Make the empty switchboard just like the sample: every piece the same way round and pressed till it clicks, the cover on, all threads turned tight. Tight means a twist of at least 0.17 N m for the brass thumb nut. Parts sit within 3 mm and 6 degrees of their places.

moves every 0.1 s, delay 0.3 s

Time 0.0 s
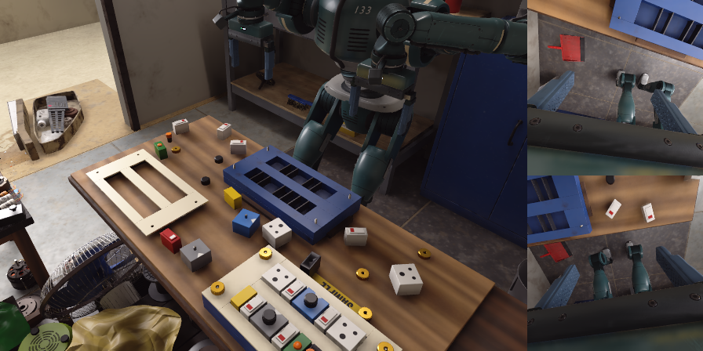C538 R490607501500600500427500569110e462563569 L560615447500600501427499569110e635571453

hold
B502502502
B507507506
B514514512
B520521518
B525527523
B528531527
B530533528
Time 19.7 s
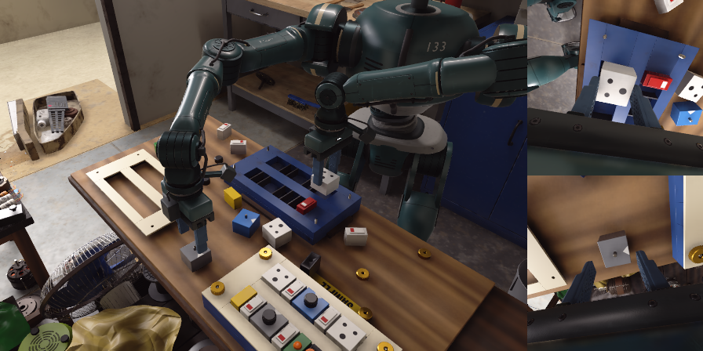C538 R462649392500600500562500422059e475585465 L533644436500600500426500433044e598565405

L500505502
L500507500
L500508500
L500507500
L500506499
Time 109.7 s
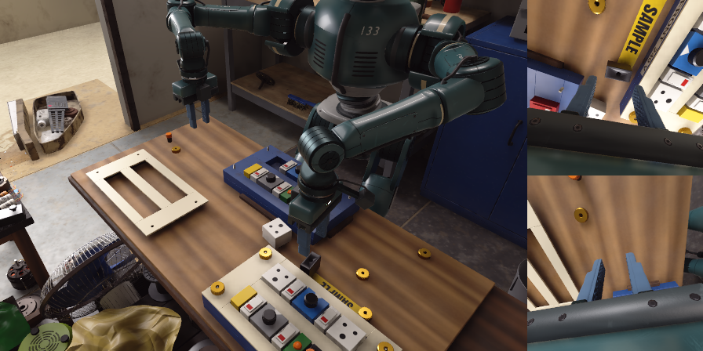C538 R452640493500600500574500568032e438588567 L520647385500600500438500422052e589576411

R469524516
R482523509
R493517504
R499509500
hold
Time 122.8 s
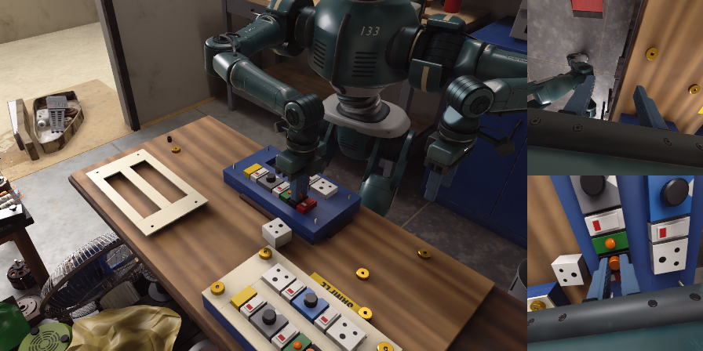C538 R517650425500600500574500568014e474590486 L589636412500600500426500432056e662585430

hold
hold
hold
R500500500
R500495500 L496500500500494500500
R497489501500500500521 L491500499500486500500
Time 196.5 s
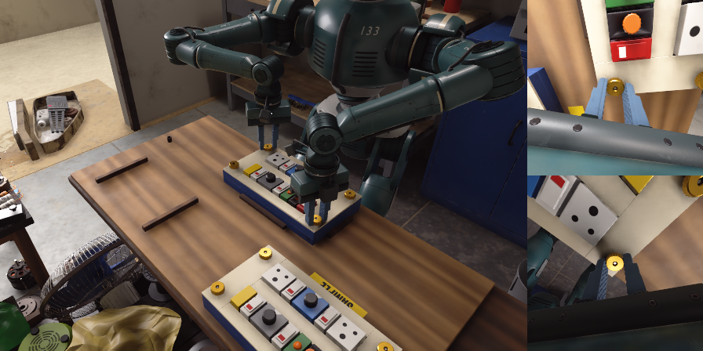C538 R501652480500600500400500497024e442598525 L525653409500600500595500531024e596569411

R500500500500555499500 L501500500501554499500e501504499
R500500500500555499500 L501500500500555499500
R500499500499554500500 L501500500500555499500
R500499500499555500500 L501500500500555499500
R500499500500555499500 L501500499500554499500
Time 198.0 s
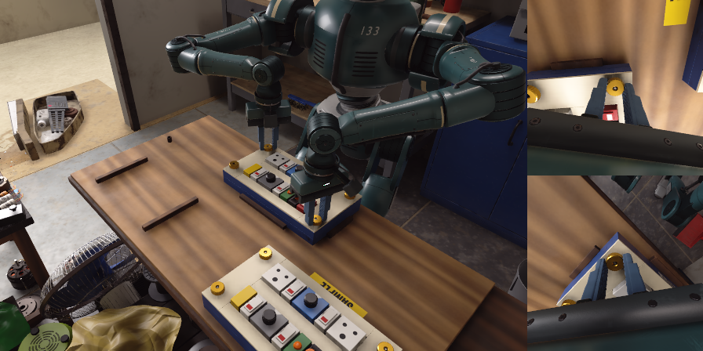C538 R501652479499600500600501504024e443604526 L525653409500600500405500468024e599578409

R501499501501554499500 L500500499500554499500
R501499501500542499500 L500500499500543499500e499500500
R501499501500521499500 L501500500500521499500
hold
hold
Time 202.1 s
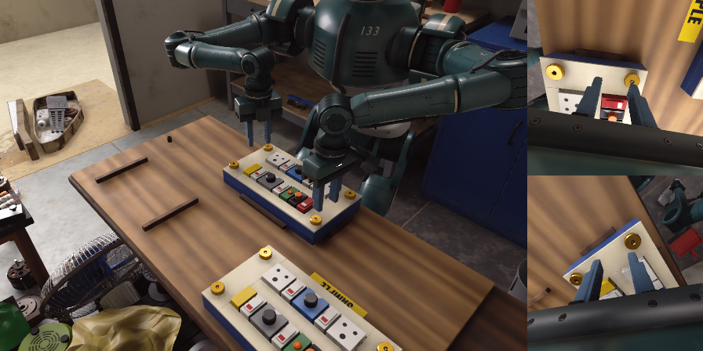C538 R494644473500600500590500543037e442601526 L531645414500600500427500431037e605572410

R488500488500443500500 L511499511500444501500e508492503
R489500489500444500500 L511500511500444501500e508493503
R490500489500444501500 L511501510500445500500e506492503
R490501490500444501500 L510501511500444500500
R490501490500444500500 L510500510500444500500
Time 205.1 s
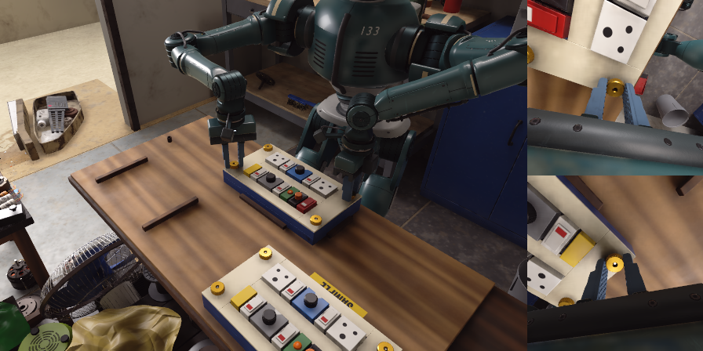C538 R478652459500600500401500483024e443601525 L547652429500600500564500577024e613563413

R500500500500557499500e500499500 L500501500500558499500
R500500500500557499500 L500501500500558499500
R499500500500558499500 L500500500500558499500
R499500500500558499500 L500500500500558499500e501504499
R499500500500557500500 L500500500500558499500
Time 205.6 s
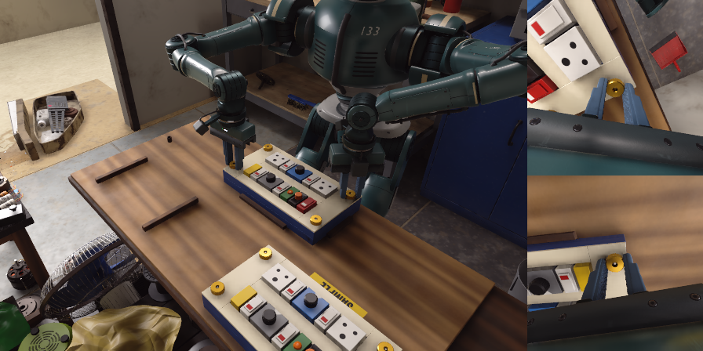C538 R479652459500600500431500573024e443602524 L547652429500600500600500490024e615568411

R499500500500557500500 L500500499500558499500e499501500
R499500501499558500500 L500500499500557499500
R499500501500558500500 L500500500500557499500
R499500501500557500500 L500500500499557499500e500503499
R499500501500557500500 L500500500499558499500
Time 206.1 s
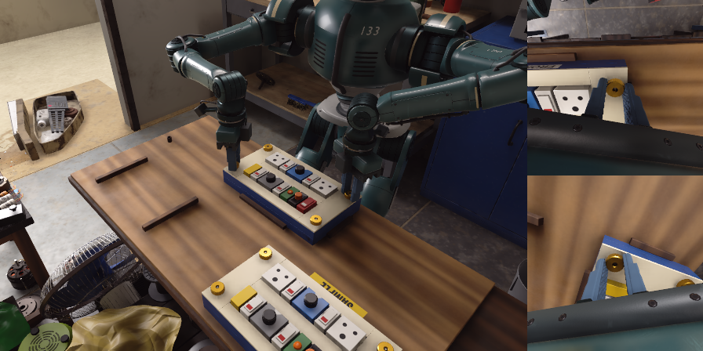C538 R479652459500600500532500595024e443604524 L547652429499600500536501407024e616570411

R500500501500558499500 L500500500500558499500e498500500
R500500501500558499500 L500500500500557499500
R500500501501558499500 L500500500500558499500
R500500501501557499500 L500500500500557499500
R500500501500557499500 L500500500501557499500e499500500
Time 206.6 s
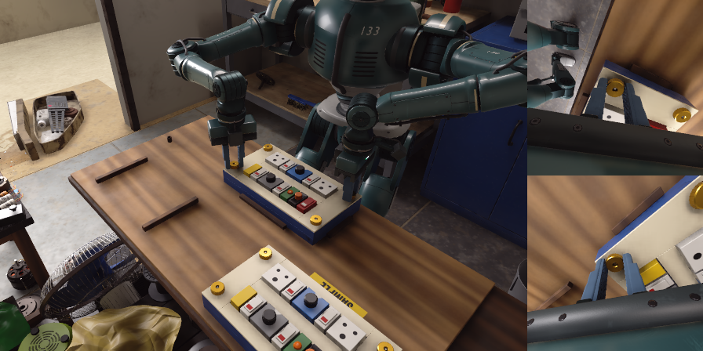C538 R478652459500600500599500515024e444607525 L547653429500600500434500424024e616572410

R500500501500557499500 L500500500501557499500
R500500501500557499500 L500500500500557499500
R501499501500557499500 L500500500500557499500
R501499501500557499500e499496501 L500500500500557499500e498500500
R501499501500553499500 L500500500500553499500
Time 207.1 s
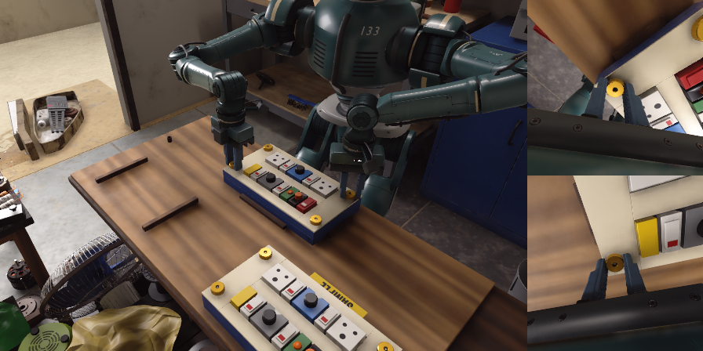C538 R478652459499600500558500418024e445610524 L547653429499600500403499524024e617573410

R501499501500533499500 L500500500499534499500
R501499500500511499500
hold
hold
hold
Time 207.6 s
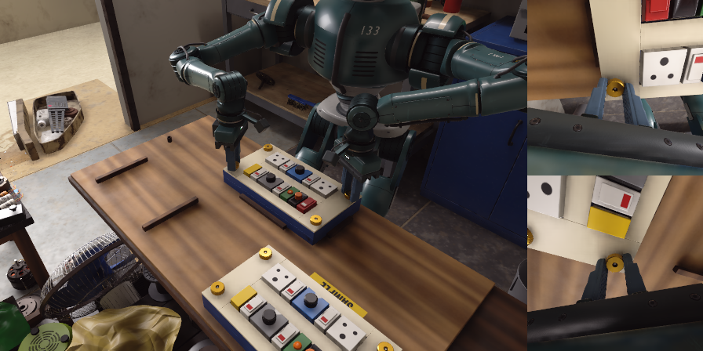C538 R478652459500600500469500405024e445611524 L547653429500600501461499592024e617574410

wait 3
R501499500500500500510 L500500500500500500510
R501499500500500500507 L500500500500500500507
hold
hold
R499501500500487500500 L500500500499488500500
R499500500500464500500 L500500500499465500500
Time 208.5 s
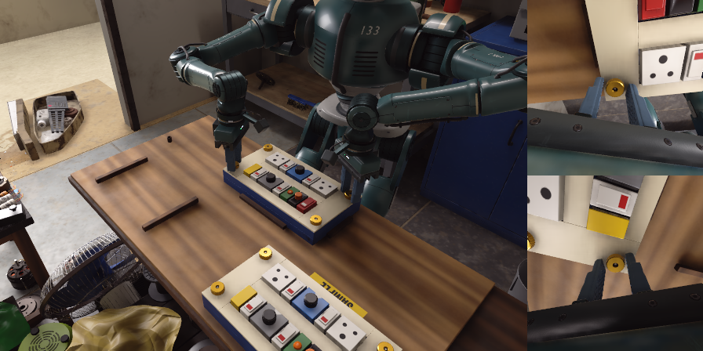C538 R479652459500600500468500405031e445611524 L547653429500600501462499593031e617574410

R500500500500448500500 L500500500500449500500e498496501
R500500501500444500500 L500500500500445501500
R500500501500443500500e497492502 L500500500500444501500
R500500500499443501500 L500500500500444501500
R500500500499442501500 L500500500500443500500e499497500
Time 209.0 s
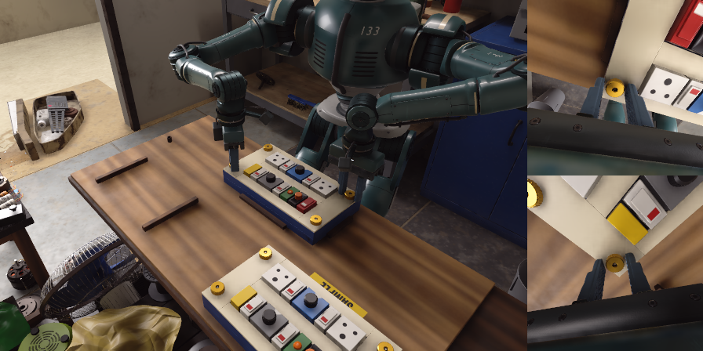C538 R479652459500600500525500403031e445610524 L547653429500600500419500558031e617574410

R500500500500443500500 L500500500500444500500
R500500500500443500500 L500500500500444501500e500497501
R500500500500443501500 L500500500500444501500
R500500500500443501500 L500500500499444500500
R500500500500443500500 L500500500499444500500e497495501
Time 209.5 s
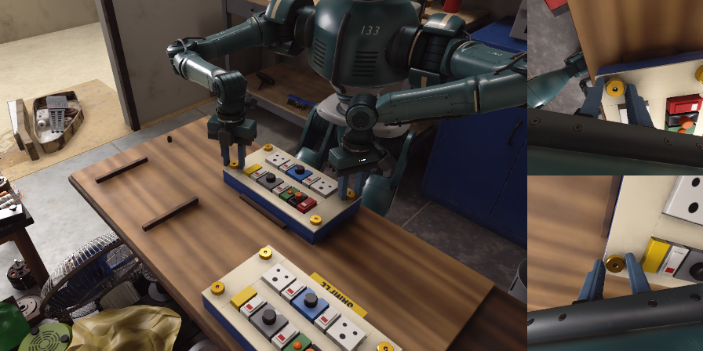C538 R479652459500600500597500477031e444606525 L547653429500600500410500457031e616573410

R500500500500443500500 L500500500500444501500
R500500500500443500500 L500499500500444501500
R500500500500443501500 L500500500500444500500e499497500
R499500500500443501500 L500500500500444500500
R500500500500443500500 L500500500500444501500
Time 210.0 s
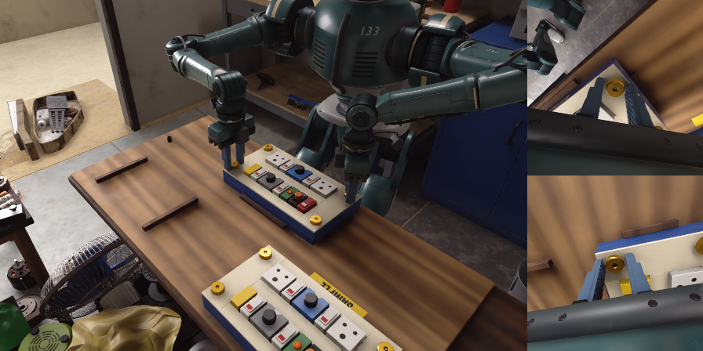C538 R479652459500600500565500576031e443604525 L547653429500600500495500400031e616571411

R500500500500442500500 L500500500499443501500e499495501
R500500500500442500500 L500500500499443500500
R500500500500443501500 L500500501500444500500
R500500500500443501500 L500500500500444501500e499496501
R500500500500443500500 L500500500500444501500
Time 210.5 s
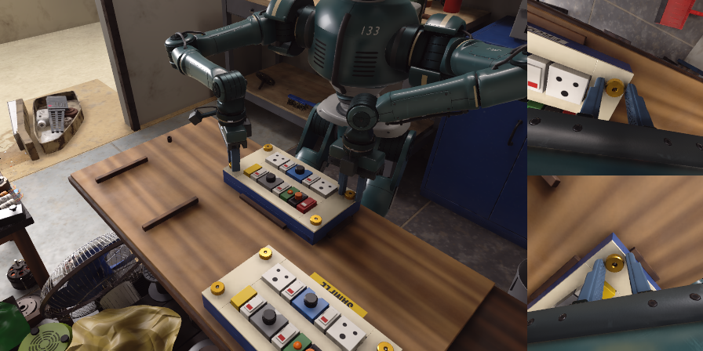C538 R478652459500600500463500593031e443602525 L547653429500600500585500448031e616570411

R500500500500443500500 L500500500500457500500
R500500500500443501500 L500500500500479500500
R500500500500456501487 L500500500500495500487
R500500500500479500500
hold
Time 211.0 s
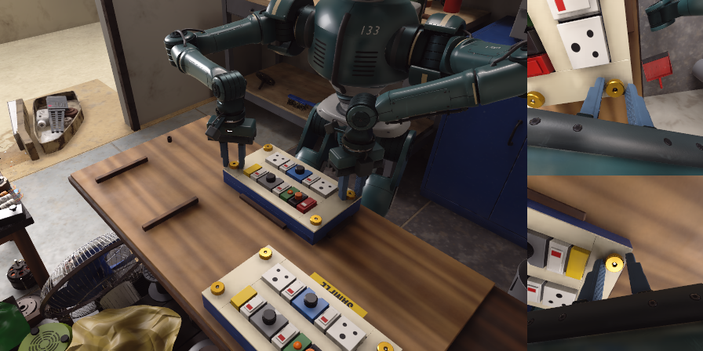C538 R478652459500600500400500510031e443600525 L547653429500600500593500536031e615568411

L500500500500500500500
R500500500500513500500 L500500500500513500500
R500500500500536500492 L500500500500536500493e501501500
R500500500500552499500 L500500500500552499500
R500500500500557499500 L500500500500557499500
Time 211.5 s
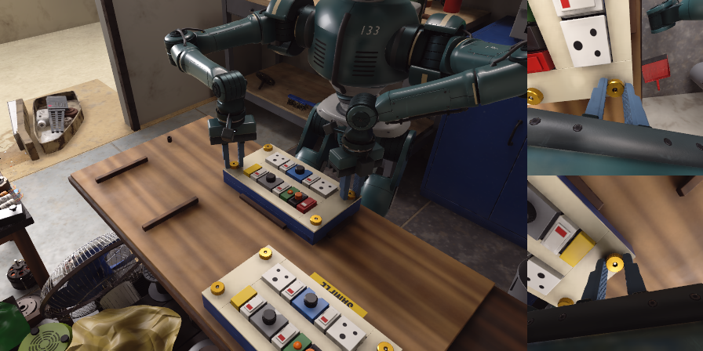C538 R478652459500600500401500483024e443599525 L547653429500600500594500535023e615568411

R500500500500557499500 L500500500500557499504e499501500
R499500500500557499500e500500500 L500500500500557499500
R499500500500558499500 L500500500500557499500
R499500500499557499500 L500500500500557499500
R499499500499557499500 L500500500500558499500
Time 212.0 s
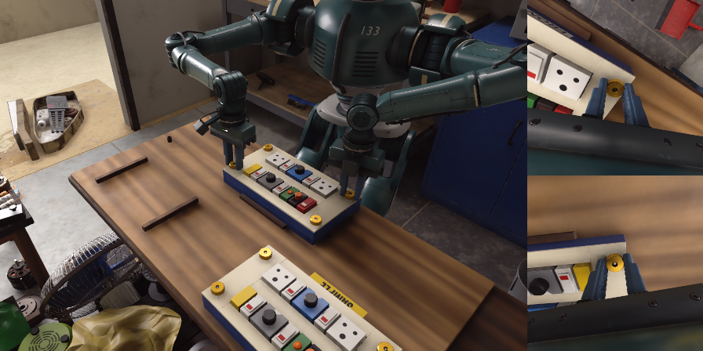C538 R479652459499600500432499573024e443601524 L547653429500600500581500441023e616569411

R499499500500558500500 L500500500500558499500e499501500
R499499501500558500500 L500500500500557499500
R499499501500557500500 L499500500500557499500
R499499501500557500500 L499500500500557500500e501503499
R499499501500557500500 L500500500500557500500
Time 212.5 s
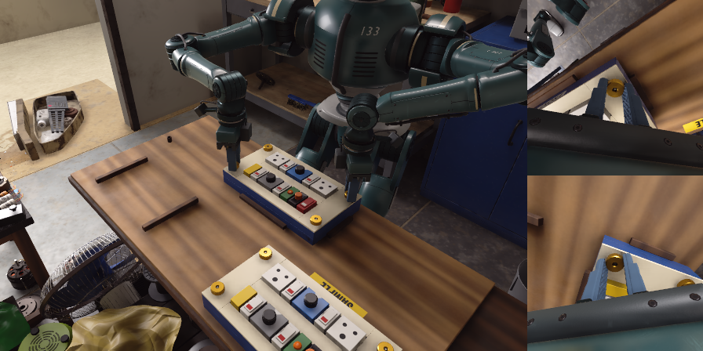C538 R479652459500600500533500594024e443603524 L548653429500600500485500401023e616571410

R499499501500558500500 L500500501500558499500e499500500
R499499501500557499500 L500500501500557499500
R500499501500557499500 L500500501501557499500
R500499501500558499500 L500500501501557499500e500501500
R500499501500557499500 L500500501500557499500
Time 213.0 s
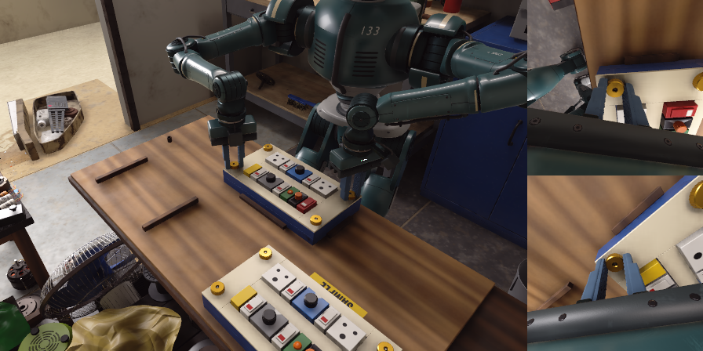C538 R479652459500600500599500514024e443605524 L547653429500600499405499468023e616572410

R500499501500557499500e500502501 L500500501500557499500
R500499501500557499500 L500500501500557499500
R501499501500557499500 L500500501500557498500
R501499501500557499500 L500500501500558498500e499500499
R501499501500557499500 L500500501500558499500
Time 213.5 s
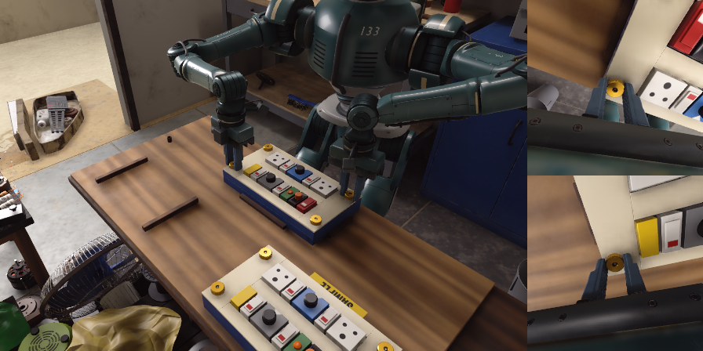C538 R478652459499600500558500419024e444607524 L547653429499600500427499569023e617574410

R501499501500545499500 L500499500500545499500
R501499500499521499500 L500499500500521500500
R501499500499505499500 L500499500500505500500
hold
hold
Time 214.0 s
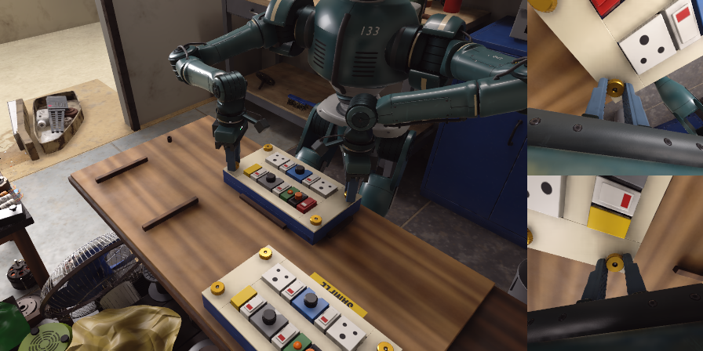C538 R478652459500600500469500405024e445610524 L547653429500600500513500599023e617575410

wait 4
R501499500500500500510 L501498500500500500510
R501499500500500500507 L501498500500500500508
hold
L500501500
R499500500500486500500 L500501500500487500500
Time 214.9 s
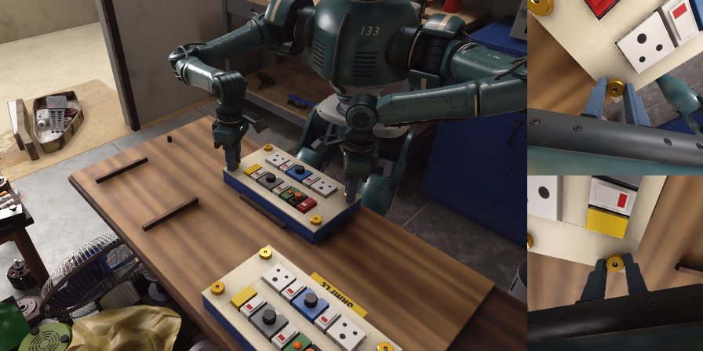C538 R478652459500600500467500406030e445610524 L547652429500600500514500599030e617575410

R500500500500463500500 L500500500500464500500e497495501
R500500500500449500500 L500500500500448500500
R500500501500444500500 L500500500500444501500
R500500500499443501500 L500500500499443501500
R500500500499443501500 L500500501500443500500e499497500
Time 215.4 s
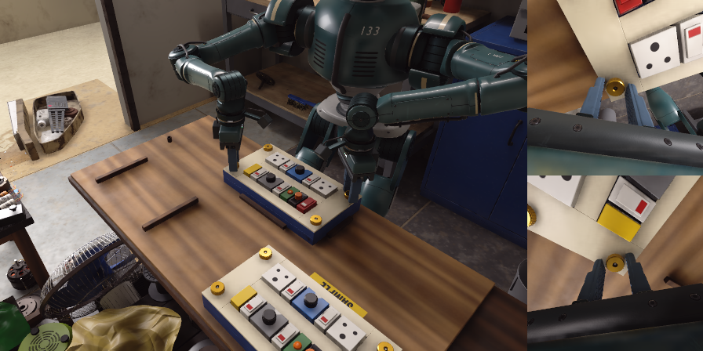C538 R479652459500600500504500400031e445609524 L547652429500600500478500598031e617574410

R499500500500442500500 L500500501500442500500
R500500500500442500500 L500500500500442501500
R500500500500443501500 L500500500500443501500e500496501
R500500500500444501500 L500500500500443500500
R500500500500443500500 L499500500499443500500
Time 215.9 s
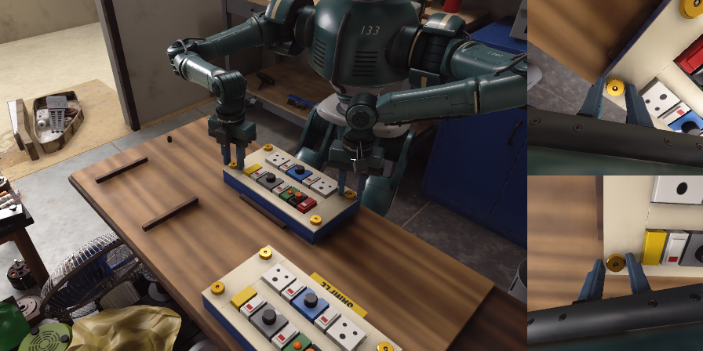C538 R478652459500600500590500457031e444606525 L547652429500600500403500525031e617573410

R500500500500442500500 L500500500499443501500e499497501
R500500500500442500500 L500500500500443501500
R500500500500443500500 L500500500500443501500
R500500500500444501500 L500500499500443500500e498495501
R500500500500443501500 L500500500500443500500
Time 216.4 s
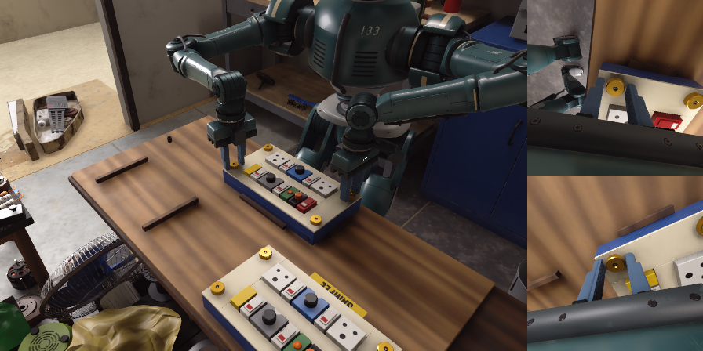C538 R478652459500600500580500560031e443604525 L547652429500600500433500426031e616572410

R500500500500443500500 L500499500499443501500
R500500500500443500500 L500500500499443501500
R500500500500443500500 L500500500500442501500e499496501
R500500500500443500500 L500500500500443500500
R500500500500443501500 L500500500500443500500
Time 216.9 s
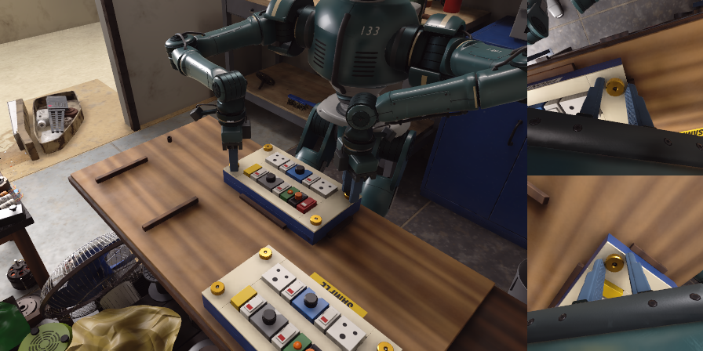C538 R478652459500600500484500599031e443602525 L547652429500600500534500406031e616570411

R500500500500443501500 L500500500500443501500e500497501
R500500500500443500500 L501500500500443501500
R500500500500443500500 L500500500500443500500e498495501
R500500500500456500487 L500500500500456500487
R500500500500479500500 L500500500500479500500
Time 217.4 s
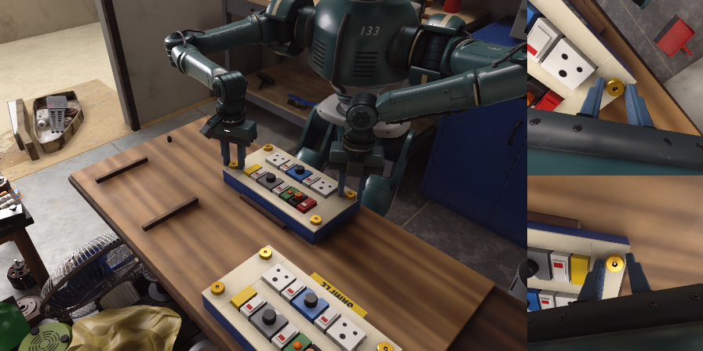C538 R479652459500600500405500531031e443600525 L547652429500600500599500487031e615569411

hold
hold
R500500500500513500500 L500500500500513500500
R500500500500536500493 L500500500500536499492
R500500500500552500500 L500500500500552499500e501501499
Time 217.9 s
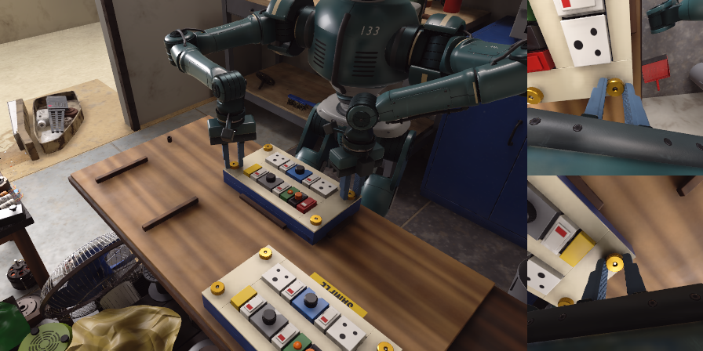C538 R478652459500600500402500481023e443600525 L547652429500600500593500538024e615568411

R500500500500556500500 L500500500500557499500
R500500500500558500500 L500500500500558499500
R499499500500557499500e500500500 L500500500500557499500e502502499
R499499500500557499500 L500500500500557499500
R499499500500557500500 L500500500500557499500
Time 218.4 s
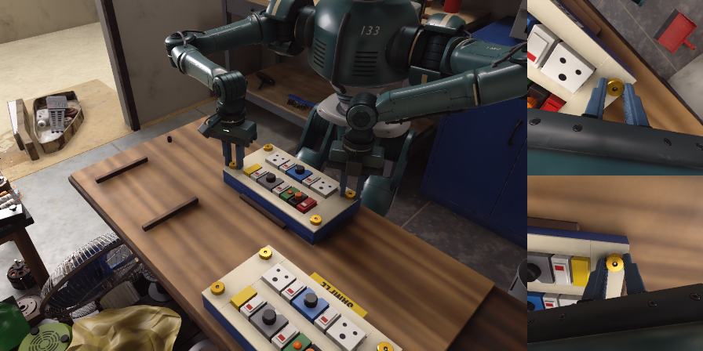C538 R479652459500600500417500556023e443601525 L547652429500600500592500460024e615569411

R499499500500558500500 L500500500500557499500e500501500
R499499500500558500500 L500500500500557499500
R499499501500558500500 L500500500500558499500
R499499501500557500500 L500500500500558499500e500502499
R499499501500557500500 L500500500500558500500
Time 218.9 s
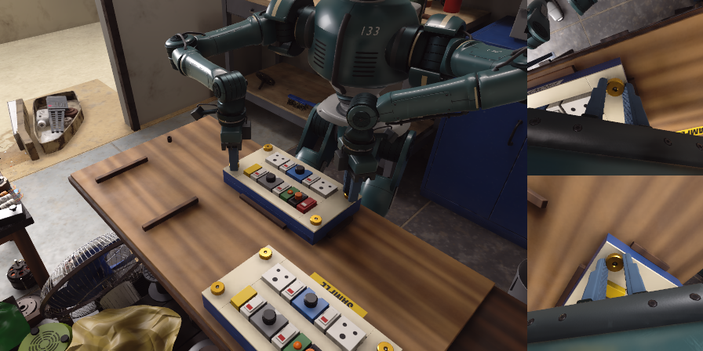C538 R479652459500600500512500599023e443602524 L547652429500600500507500400024e616571411

R499499501500557499500 L500500500500557500500
R499499501500558499500 L500500500500557499500e499500500
R499499501500558500500 L500500500500557499500
R500499501501558500500e500501500 L500500500500558499500
R500499501501557499500 L500500500500557499500
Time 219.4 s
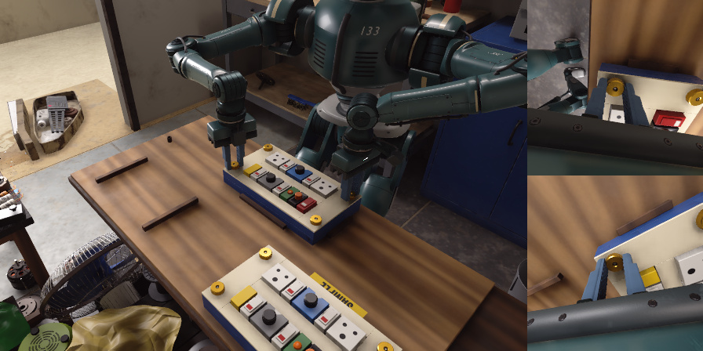C538 R479652459500600500593500536023e443605525 L547652429499600500415500448024e617573410

R500499501500557499500 L500500500500557499500
R500499501500557499500 L500500500500557499500e499501500
R500499501500557499500 L500500500500557498500
R501499501500557499500 L500499500500558498500
R501499501500557499500 L500500500500558499500e498499500
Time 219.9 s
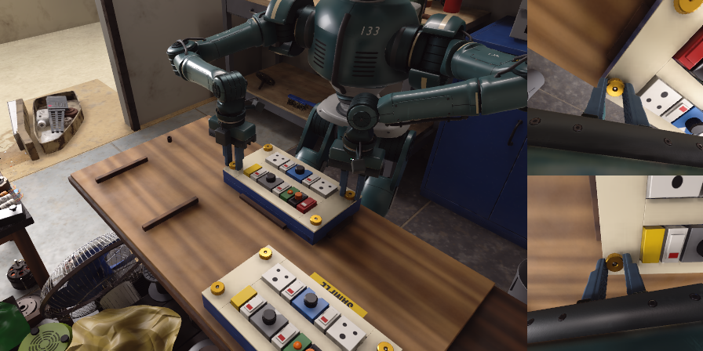C538 R478652459500600500575500433023e444607524 L547652429499600500414499551024e617574410

R501499501500558499500 L500499500500557500500
R501499501500545499500 L500499500500544500500
R501499500500521499500 L500499500500521500500
hold
L500499500500501500500
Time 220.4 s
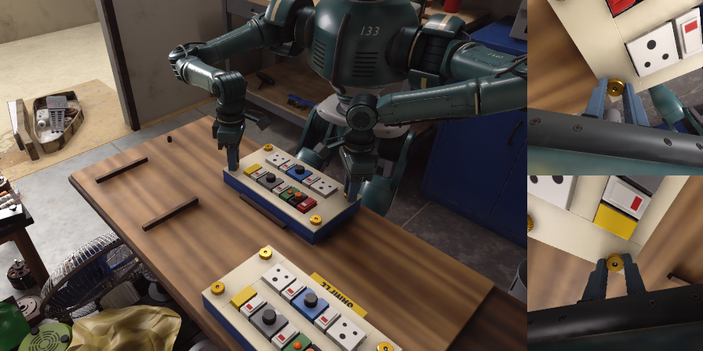C538 R478652459500600500477500403023e445610524 L547653429500600500503500600024e617574410

hold
R501499500500500500500
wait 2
R501499500500500500510 L500499500500500500510
R501499500500500500508 L500499500500500500508
hold
